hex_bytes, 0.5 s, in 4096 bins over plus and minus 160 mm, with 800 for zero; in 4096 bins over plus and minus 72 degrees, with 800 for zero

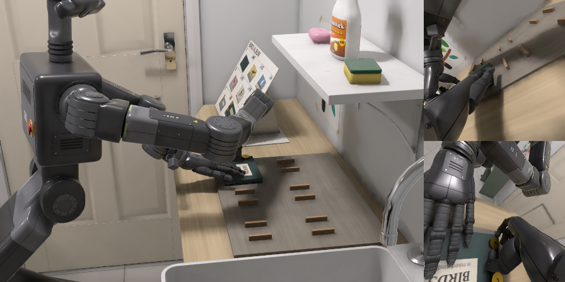R 17 759 1592, 0 100 1, -94 -1 33, 18, tips 17 24 107, 17 70 108, 6 44 74, -9 41 66, -21 39 59. L -26 792 1456, 22 98 5, -95 22 -23, 30, tips 56 -104 74, 26 -144 96, 5 -154 102, -18 -145 97, -40 -123 85. Base. Camera 1560, -1 40 92, 100 3 0

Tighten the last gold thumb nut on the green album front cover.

8067FE7FF7FE80681CE5280A8487FE80E7AF809800800800800800800800800800805802800800800800D94800800800800800800800800800800800800800800800800800800
